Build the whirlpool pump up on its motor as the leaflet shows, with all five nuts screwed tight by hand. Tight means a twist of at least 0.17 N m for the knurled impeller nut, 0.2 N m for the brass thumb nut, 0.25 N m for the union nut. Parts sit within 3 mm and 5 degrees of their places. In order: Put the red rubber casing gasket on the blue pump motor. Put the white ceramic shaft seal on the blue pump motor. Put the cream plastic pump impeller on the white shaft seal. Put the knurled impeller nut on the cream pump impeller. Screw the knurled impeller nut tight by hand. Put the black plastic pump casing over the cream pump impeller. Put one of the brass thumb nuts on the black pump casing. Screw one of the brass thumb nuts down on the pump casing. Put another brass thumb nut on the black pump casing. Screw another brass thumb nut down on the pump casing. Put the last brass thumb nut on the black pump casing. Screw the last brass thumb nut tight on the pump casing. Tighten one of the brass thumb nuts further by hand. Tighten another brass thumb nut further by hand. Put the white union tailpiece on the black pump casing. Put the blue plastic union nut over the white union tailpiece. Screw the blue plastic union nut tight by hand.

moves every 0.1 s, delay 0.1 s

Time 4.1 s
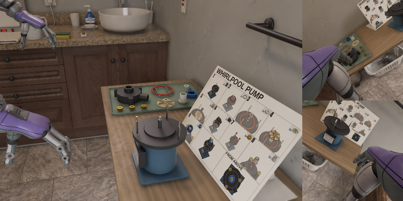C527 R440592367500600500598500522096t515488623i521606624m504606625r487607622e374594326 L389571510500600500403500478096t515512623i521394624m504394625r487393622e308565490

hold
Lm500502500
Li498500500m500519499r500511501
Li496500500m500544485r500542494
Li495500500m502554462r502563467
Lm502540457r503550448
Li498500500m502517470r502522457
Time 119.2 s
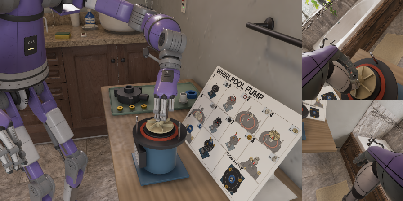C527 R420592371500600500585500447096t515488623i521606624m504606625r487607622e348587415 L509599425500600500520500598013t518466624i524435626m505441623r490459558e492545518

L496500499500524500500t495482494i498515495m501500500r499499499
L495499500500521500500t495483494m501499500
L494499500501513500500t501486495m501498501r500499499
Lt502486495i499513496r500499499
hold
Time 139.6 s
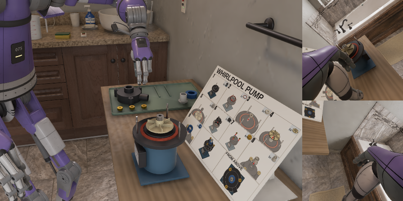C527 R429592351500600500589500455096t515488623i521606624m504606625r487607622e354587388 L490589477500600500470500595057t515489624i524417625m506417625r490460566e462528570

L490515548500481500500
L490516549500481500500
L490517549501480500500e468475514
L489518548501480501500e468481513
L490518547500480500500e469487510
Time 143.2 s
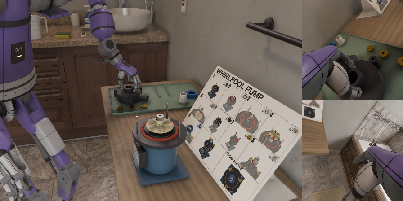C527 R429592351500600500589500455096t515488623i521606624m504606625r487607622e354587388 L474632547500600500402500520041t515482624i524426625m506426625r490460565e431520586

L500496500t504465489i498518496m499518494r500500497
L500492500i498519495r500500497
L500485500e495487501
L500481500r500499497e495483501
L500485500e497487500
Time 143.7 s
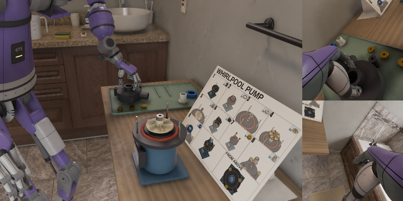C527 R429592351500600500589500455096t515488623i521606624m504606625r487607622e354587388 L474629547500600500402500520039t515481624i523426625m505427625r490460561e430518586

Le498495500
L500498500r500499498
hold
L500497499500501500500
L501487496500504500500t502464488r500499498
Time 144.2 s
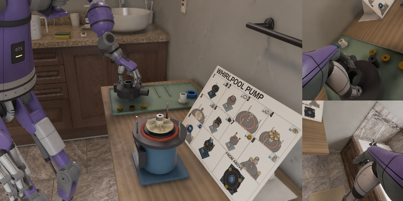C527 R429592351500600500589500455096t515488623i521606624m504606625r487607622e354587388 L474626547500600500402500520039t515481624i523426625m505427625r490458557e429514586

L502475491500507500500
L505466480500511500500
L508463469500515500500
L511465460500517500500
L512467455500518500500
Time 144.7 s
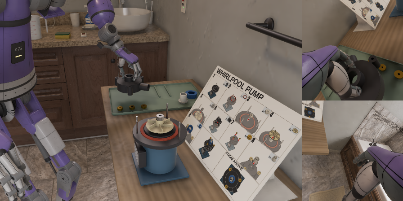C527 R429592351500600500589500455096t515488623i521606624m504606625r487607622e354586388 L476613540500600500406500535039t514481624i523426625m505427625r490457555e428506585

L513471454499518500500
L513473452499518500500
L514475452499517500500
L514476450500517499500
L515476449500518499500
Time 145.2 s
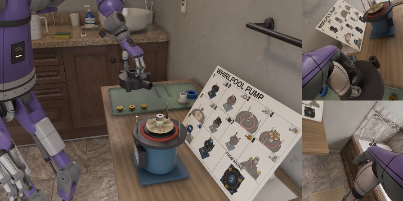C527 R429592351500600500589500455096t515488623i521606624m504606625r487607622e354586388 L482599517499600500421499562039t514481624i523426625m505427625r490457555e441499580

L515477448499518499500
L515479448499517499500
L515480449499517499500
L514481454499515500500e511589497
L513483458499514500500e509602487
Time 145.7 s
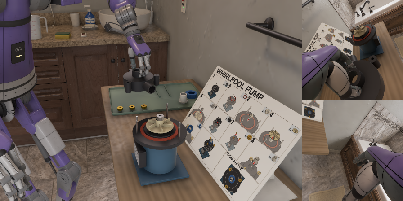C527 R429592351500600500589500455096t515488623i521606624m504606625r487607622e354586388 L489589491500600501444499583039t514481624i523426625m505427625r490457555e455510576

L512483456498515499500e518589467
L513484452499517499500
L514484448500518499500
L514485446500518499500
L513486447500517499500
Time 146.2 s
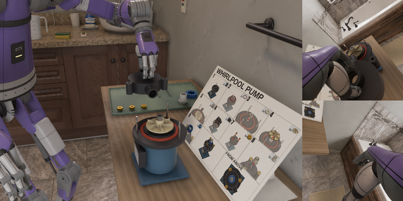C527 R429592351500600500589500455096t515488623i521606624m504606625r487607622e354586388 L496582468499600500469500595039t514481624i523427625m505427625r490457555e465551559

L513487446499517500500
L514489448499517500500
L515491446499517499500
L513495449500516499500
L512500452500515499500
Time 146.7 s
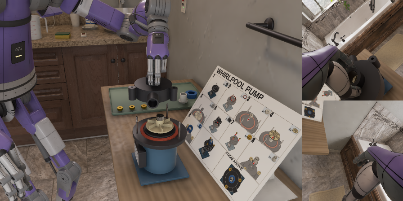C527 R429592351500600500589500455096t515488623i521606624m504606625r487607622e354586388 L504576441500600500499500600039t514481624i523427625m505427625r490457555e480556528

L510506462499513500500
L506513477499509500500
L503515491
L501509498500501499500
hold
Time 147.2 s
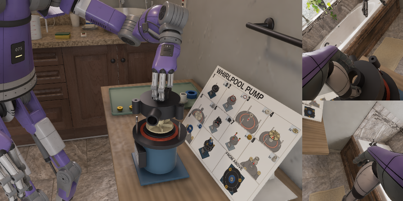C527 R429592351500600500589500455096t515488623i521606624m504606625r487607622e354586388 L508581424499600500519500598039t514481624i523427625m505427625r490457555e483555509

hold
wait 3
L500499501
hold
hold
hold
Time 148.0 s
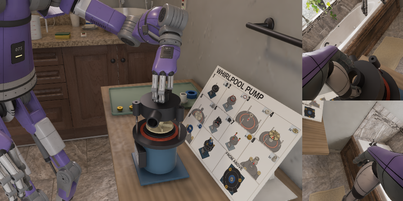C527 R429592351500600500589500455096t515488623i521606624m504606625r487607622e354586389 L508581424500600500519500598039t514481624i523427625m505427625r490457555e483555509

L499505501500499500500
L499511502500498500500
L500515502m501516495
L500514501
L500515500
L499515501
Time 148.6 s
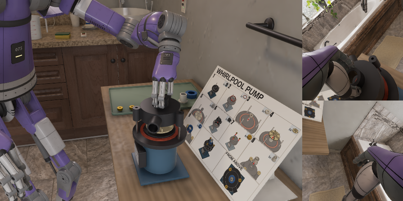C527 R429592351500600500589500455096t515488623i521606624m504606625r487607622e354586389 L508587425500600500517500599039t514481624i523426625m506427625r490457555e482558511

L499515501
L499515501
L499515500
L499513501
L499508501
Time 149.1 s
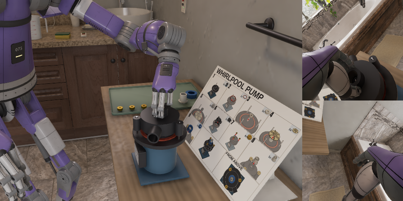C527 R429592351500600500589500455096t515488623i521606624m504606625r487607622e354586389 L508595425500600500517500599039t514480624i523426625m506427625r490457555e480561511

hold
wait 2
L499501501t501482496i499510498m500509498
Lt500501500i500501500m500501500
Li500499500m500499500
Lt500501500i500499500m500499500
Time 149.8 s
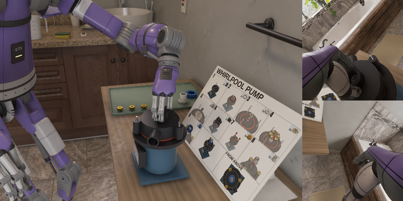C527 R429592351500600500589500455096t515488623i521606624m504606625r487607622e354586389 L508597425500600500517500599042t514482624i523425625m506425626r490457555e479562511

Lt500501500i500498500m500498500
Lt500502500i500498500m500498500
Lt500508500i500492500m500493500r500502504
Lt501506500i500493500m500494499r500501505
Lt501503500i500497500r500501505
Li500501500m500499500r500501506
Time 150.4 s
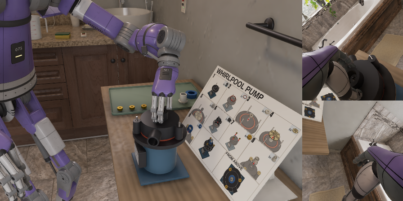C527 R429592351500600500589500455096t515488623i521606624m504606625r487607622e354586389 L508597425500600500517500599056t514488624i524417625m506418626r490459559e479562511

L500492500t500499500i500502500m500501500r500501505
L500479500r500501504
L500471502500498500500t500495500i500505500m500505500
L499472506500496500500t500495500r500500501
L498481518500492501500t500495500i500505500m500505500
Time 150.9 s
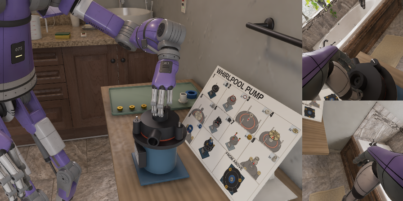C527 R429592351500600500589500455096t515488623i521606624m504606625r487607622e354586389 L508590425500600500516500599053t515487624i523420625m506419625r490460565e480560511

L496492533500487501500t500496500i500505500m500505500
L494503546500483500500t500496500m500505500
L493510550500482500500t500499500i500501500m500501500
L493514550500482500500t500494499i500503499m500503499r500500499
L494516548500481501500t500499500i500501500m500501500r500500501
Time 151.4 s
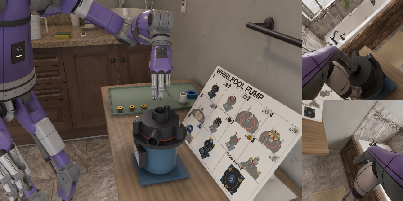C527 R429592351500600500589500455096t515488623i521606624m504606625r487607622e354586389 L505587443500600500493500600039t515481624i523426625m506426625r490460566e476561531

L494518548500481501500t500497500i500502500m500502500r501500500
L493520549500481500500t500492499i500504500m500504500r500500498
L493521549501482500500t500501500i500499500m500499500r500501500e473481550
L493521548501482500500i500498500r500500501
L494522548500481501500
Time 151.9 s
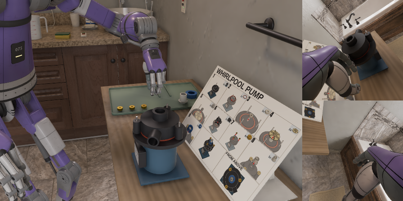C527 R429592351500600500589500455096t515488623i521606624m504606625r487607622e354587389 L502597467500600500460500592030t515474624i523430625m506430625r490460565e463557557

L494523547500481500500
L494524548500481500500
L493524546500481500500
L494525546501481500500
L494526545501481500500e502456509
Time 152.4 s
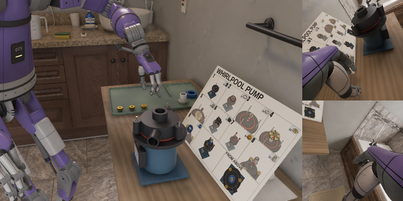C527 R429592351500600500589500455096t515488623i521606624m504606625r487607622e354587388 L498608492500600499432501573037t515479624i523427625m506427625r490460566e451539575

L493528544501481501500
L492528542500482501500e516465495
L493530541500482500500e508484497
L495531541500481500500e497503502
L495532534500482500500e487520506
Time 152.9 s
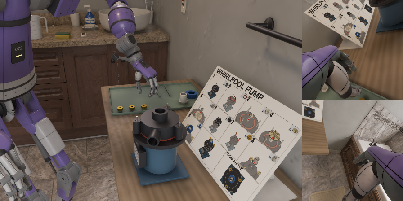C527 R429592351500600500589500455096t515488623i521606624m504606625r487607622e354586389 L495622514500600500413500548037t515479624i523427625m506427625r490460566e455521576

L497527522500486500500
L498520513500491500500
L500509505
L500503501
hold
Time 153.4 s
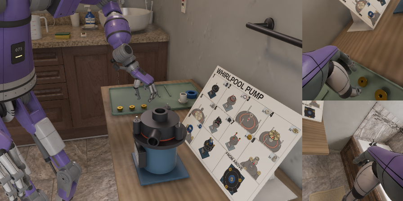C527 R429592351500600500589500455096t515488623i521606624m504606625r487607622e354587388 L493634524500600499404500529037t515479624i523427625m506427625r490460566e448531579

hold
L499507497
L498515495501499500500
L498521496
L500520498
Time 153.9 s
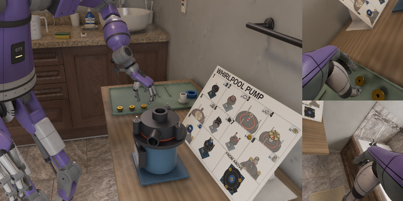C527 R429592351500600500589500455096t515488623i521606624m504606625r487607622e354587388 L493637523500600500404500529037t515479624i523427625m506427625r490460566e445537579

L500513499
L500505500
hold
L500500500t500497500i500502500m500502500
Lt500492500i500508500m500508500
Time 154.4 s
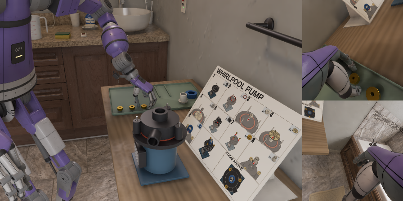C527 R429592351500600500589500455096t515488623i521606624m504606625r487607622e354587388 L493642523500600501404500528037t515479624i523427625m506427625r490460566e441544578

Lt500495500i500506500m500506500
Lt500495500i500502500m500502500r500500499
Lt500500501i500501500m500501500r499500500
Lt500497500i500504500m500504500
Lt500496500
Lt500498500i500502500m500502500
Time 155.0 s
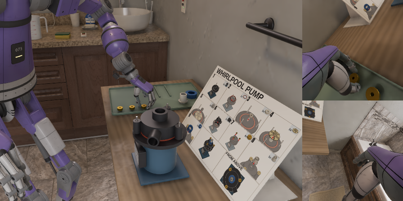C527 R429592351500600500589500455096t515488623i521606624m504606625r487607622e354587388 L493642523500600500404500528022t515472625i524435625m506435625r489460566e441544578

Lt500493498i500502499m500502499r501500499
Lt501486496i499505498m500505498r501500497
Lt501482495i499507498m500507497
L500496500t501485495r500500497
L500491500t502485495i499508498m500508497r500500497
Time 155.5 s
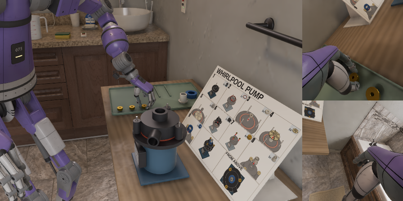C527 R429592351500600500589500455096t515488623i521606624m504606625r487607622e354587388 L493642523500600500404500528018t515469624i524436625m506435625r490460563e441544578

L500485500r500500497
L500483500r500500497
L500487500r500500497
hold
Lm499509497r500499498
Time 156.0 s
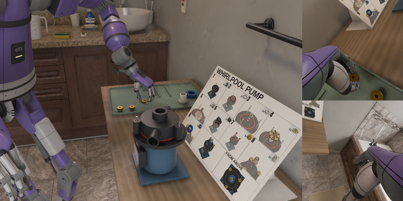C527 R429592351500600500589500455096t515488623i521606624m504606625r487607622e354587388 L493636523500600501404500528018t515469624i524436625m506435625r490460559e445537579

hold
L500498498
L502487492500497500500i498509498m500508497r500499499
L505475483500493500500
L508466471500490499500
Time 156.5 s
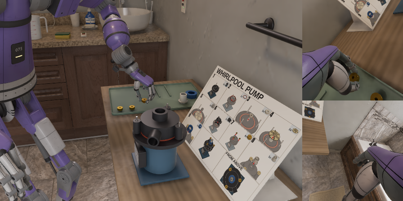C527 R429592351500600500589500455096t515488623i521606624m504606625r487607622e354587388 L493633521500600500403500526018t515469624i524436625m506436625r490458557e446536579

L510464461500488499500r499499499
L511466455500488500500e498545485
L512467452500487501500e504556474
L512469451500488500500t501486496i499508497m500507497
L512471450500487500500
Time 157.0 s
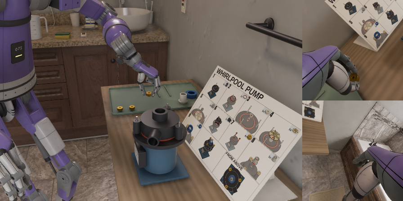C527 R429592351500600500589500455096t515488623i521606624m504606625r487607622e354586389 L499615500500600500400500504018t515469624i523436626m506436625r489457556e447550573

L512471450500487500500
L513473449500487500500
L513473448500487500500
L513475451500488500500
L511478455500489500500
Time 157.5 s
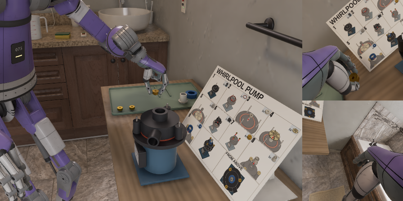C527 R429592351500600500589500455096t515488623i521606624m504606625r487607622e354587388 L506601474500600500402500482018t515469624i524437625m506437625r489457556e458574543

L509483462500492500500e531486458
L508485465500492500500e548458475
L511483461500490499500e557437473
L512482456500488500500e548437459
L514480450500487500500e531447447
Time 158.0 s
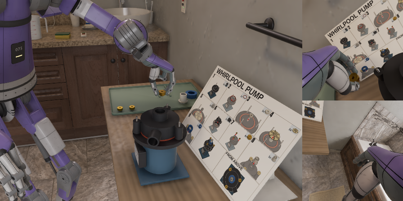C527 R429592351500600500589500455096t515488623i521606624m504606625r487607622e354587388 L511592453501600500406501465018t515469624i524437625m506437625r489457556e478562520

L514481446500487500500e517459439
L514484445499488500500e506465436
L513488443499488501500e499465434
L513495447499488500500e490469436
L513504451499488499500e479481437
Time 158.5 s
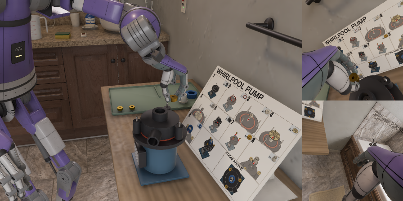C527 R429592351500600500589500455096t515488623i521606624m504606625r487607622e354586388 L518584425499600501417500445018t515469624i524437625m506437625r489457556e486540489

L509513465499491499500e477495451
L504520481500494500500e482505469
L502518494500497500500e491507488
Le497504497
hold
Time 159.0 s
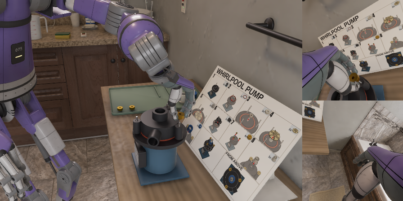C527 R429592351500600500589500455096t515488623i521606624m504606625r487607622e354587388 L521591413500600501424500435018t515469624i524437625m506437625r489457556e478537467

hold
hold
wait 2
L500501499
hold
hold
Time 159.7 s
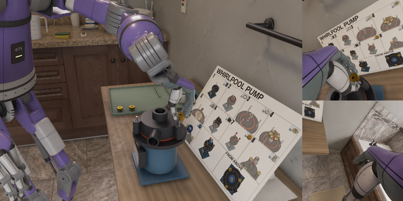C527 R429592351500600500589500455096t515488623i521606624m504606625r487607622e354587388 L521591413500600500424500435018t515469624i524437625m506437625r489457556e477537467

hold
L500505501
L500510502
L500513502
L500511501
L499508501
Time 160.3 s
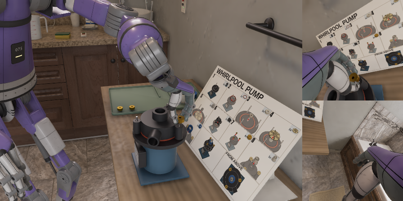C527 R429592351500600500589500455096t515488623i521606624m504606625r487607622e354587388 L521594413500600500424500435018t515469624i524437625m506437625r489457556e477539467

hold
L500501501
hold
L500501501500503500500
L500501501500520500500
L501501501500539500500
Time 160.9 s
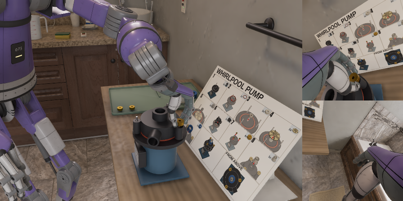C527 R429592351500600500589500455096t515488623i521606624m504606625r487607622e354587388 L521596413500600500423500436017t515470624i524437625m506437624r489457556e477540468

L500500501499549500500e525499552
L500500501500552500500m501505498
L500501501500552500500
L500501501500552501500e514494546
L500500501500553501500
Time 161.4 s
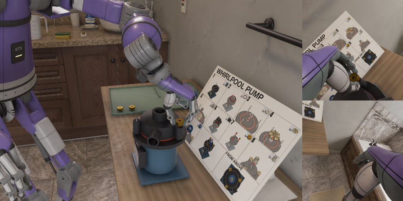C527 R429592351500600500589500455096t515488623i521606624m504606625r487607622e354586389 L521596413501600500400501510018t515470624i524437625m506437624r489457556e487540491

L499500501500553501500
L499500501499550500500e504492526
L499501501499547500500e504488516
L499500500499544500500
L500500500499542501500
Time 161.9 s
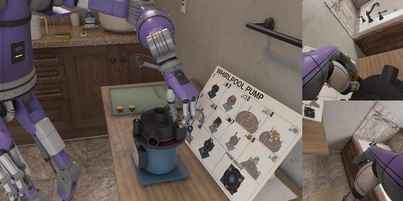C527 R429592351500600500589500455096t515488623i521606624m504606625r487607622e354586389 L521596413500600501444500583018t515469624i524436625m507436625r489457556e490535506

L500500500500540501500
L500500501500540500500
L500500501500542500500
L499500500499533500500
L499500500499517500500t503487496i498509497m500508497
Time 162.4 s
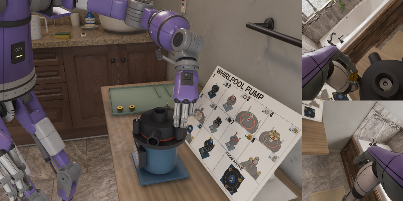C527 R429592351500600500589500455096t515488623i521606624m504606625r487607622e354587388 L521596414500600500513500599018t515468624i524436625m507436625r489457556e489538499

hold
hold
Li499508498m500507498
Lt501494498i499504499m500503499
L500499500501497499500t500500499i500499500m500499500
L501499499501483499500t500501500
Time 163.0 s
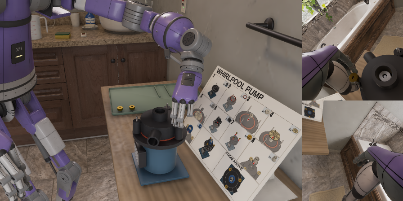C527 R429592351500600500589500455096t515488623i521606624m504606625r487607622e354587388 L521596413499600499527501596019t514470624i524436625m506436625r489457556e488539495

L501499500501467499500t500501500i500498500m500498500e507490528
L501499500500459500500t501501500i500498500m500498500
L500499500499460500500t501502500i500498500m500497500
L500500500499461500500i500498500m500499500
L499499500499461500500t500502500i500499500m500499500e501496504
